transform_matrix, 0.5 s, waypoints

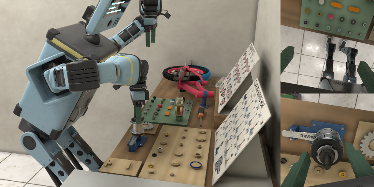R 392 -195 112, 0 0 -100, -37 93 0, 61. L 354 213 354, 0 0 -100, 0 -100 0, 110. Base. Camera 715 -1389 627, -24 92 -32, 97 25 -1
right matrix: -0.928 -0.372 -0.004 0.392 -0.372 0.928 -0.001 -0.195 0.004 0.000 -1.000 0.112; gripper: 0.061
left matrix: 1.000 0.003 0.001 0.354 0.003 -1.000 0.000 0.213 0.001 0.000 -1.000 0.354; gripper: 0.110
base: 0.000 0.000 0.000

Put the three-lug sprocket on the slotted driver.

right matrix: -0.925 -0.380 -0.008 0.392 -0.380 0.925 -0.001 -0.190 0.008 0.002 -1.000 0.160
left matrix: 1.000 0.003 0.001 0.353 0.003 -1.000 0.001 0.212 0.001 -0.001 -1.000 0.354
